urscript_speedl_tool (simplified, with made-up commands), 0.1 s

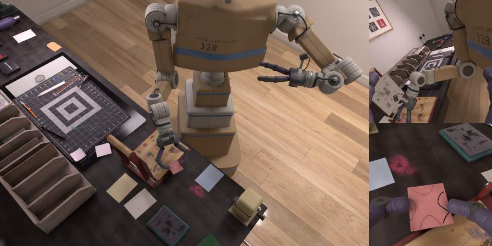R 12 1051 517, 28 57 -77, -94 0 -34, 41, tips 0 -31 130, 0 26 131. L 315 724 747, -96 7 27, 28 38 88, 126, tips 0 75 146, 0 -74 147. Camera 1101, 4 82 57, 100 -5 0

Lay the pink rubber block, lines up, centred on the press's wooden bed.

right: speedl(in_tool([-0.110, 0.073, -0.155, 0.08, 0.00, -0.02]), a=5)
right: rq_move(202)
right: set_thumb([0.000, 0.000, 0.000])
right: set_index([0.000, 0.000, 0.000])
left: speedl(in_tool([0.000, 0.000, 0.000, 0.00, 0.00, 0.00]), a=5)
left: rq_move(0)
left: set_thumb([0.000, 0.000, 0.000])
left: set_index([0.000, 0.000, 0.000])
